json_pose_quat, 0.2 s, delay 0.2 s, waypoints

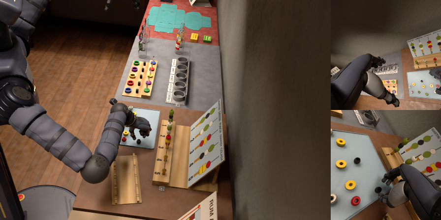R 531 -114 915, 0 0 -100, 98 21 0, 30, tips 15 24 124, 24 69 126, 6 69 125, -10 40 66, -21 39 60. L 491 54 1453, 0 0 -100, -100 0 0, 96, tips 15 12 123, 21 -106 124, 4 -106 125, -13 -107 122, -28 -104 102. Base. Camera 195 -1145 1977, 31 71 -64, 94 -33 9
{"right": {"position": [0.531, -0.114, 0.915], "rotation": [0.001, 0.627, 0.779, 0.000], "gripper": 0.030, "thumb": [0.015, 0.024, 0.124], "index": [0.024, 0.069, 0.126], "middle": [0.006, 0.069, 0.125], "ring": [-0.010, 0.040, 0.066], "little": [-0.021, 0.039, 0.060]}, "left": {"position": [0.491, 0.054, 1.453], "rotation": [0.001, 0.707, -0.707, 0.000], "gripper": 0.096, "thumb": [0.015, 0.012, 0.123], "index": [0.021, -0.106, 0.124], "middle": [0.004, -0.106, 0.125], "ring": [-0.013, -0.107, 0.122], "little": [-0.028, -0.104, 0.102]}, "base": [0.000, 0.000, 0.000]}

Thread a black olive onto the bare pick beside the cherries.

{"right": {"position": [0.532, -0.114, 0.887], "rotation": [0.000, 0.627, 0.779, 0.000], "gripper": 0.018, "thumb": [0.015, 0.029, 0.125], "index": [0.024, 0.060, 0.126], "middle": [0.006, 0.061, 0.125]}, "left": {"position": [0.491, 0.055, 1.453]}}
